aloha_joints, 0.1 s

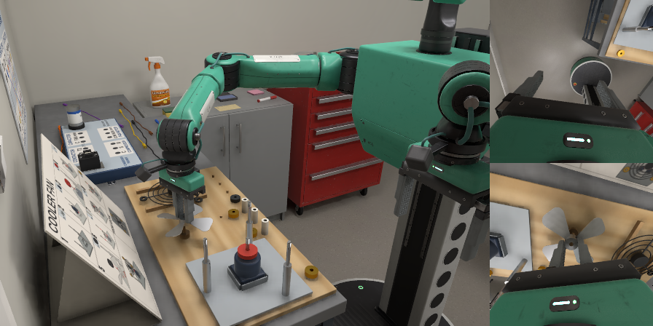R joints 92 24 -100 78 -86 82 -148, 679 -110 78, -1 0 -100, 37 -93 0, 25. L joints 112 73 -91 123 107 -103 52, 436 356 264, 0 0 -100, 0 -100 0, 110. Torso joints 626. Base. Camera 903 649 605, -41 -80 -44, -89 45 1
[1.958, 1.277, -1.596, 2.154, 1.860, -1.793, 0.907, 1.00, 1.601, 0.418, -1.742, 1.364, -1.509, 1.423, -2.585, 0.23, 0.626, 0.000, 0.000, 0.000]

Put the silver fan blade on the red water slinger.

[1.958, 1.277, -1.596, 2.154, 1.860, -1.793, 0.907, 1.00, 1.659, 0.389, -1.709, 1.377, -1.466, 1.486, -2.450, 0.00, 0.626, 0.000, 0.000, 0.000]
